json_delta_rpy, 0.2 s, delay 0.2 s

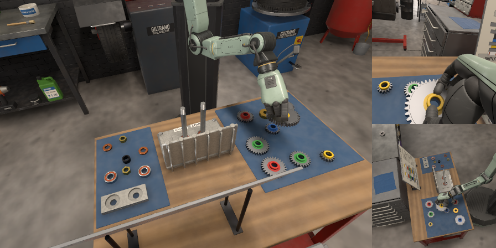R 462 427 137, -2 41 -91, 100 1 -2, 13, tips 22 33 130, 23 77 131, 8 54 76, -14 51 68. Base. Camera 1082 242 666, -68 -20 -70, -23 97 -6

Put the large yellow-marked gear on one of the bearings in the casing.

{"arm": {"position": {"x": 11.1, "y": -42.6, "z": 19.3}, "grip": 0.00}}
